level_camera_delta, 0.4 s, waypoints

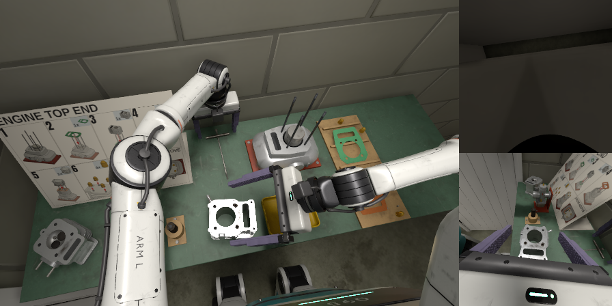R 22 559 120, -79 61 -5, -4 3 100, 128. L -34 675 415, 0 100 1, 98 0 22, 108. Base. Camera 708, 1 90 44, 100 -1 0

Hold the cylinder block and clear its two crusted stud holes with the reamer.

R500570500503498501500 L499515500500500500500 B500500500
